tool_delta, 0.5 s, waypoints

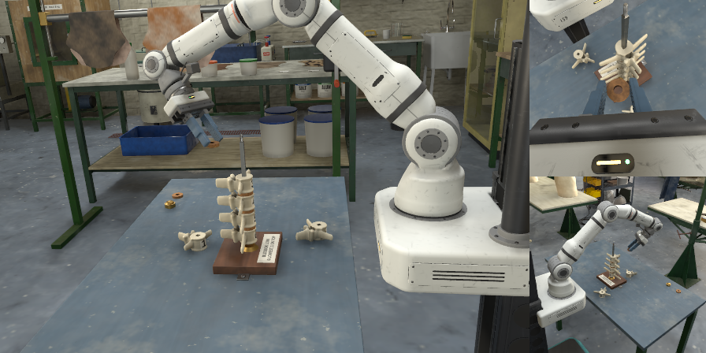R -142 286 1101, 53 74 -42, -60 -3 -80, 33. Base. Camera 557, -2 33 94, 100 6 0

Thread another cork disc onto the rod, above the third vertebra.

R592506509466505540467 B500500500
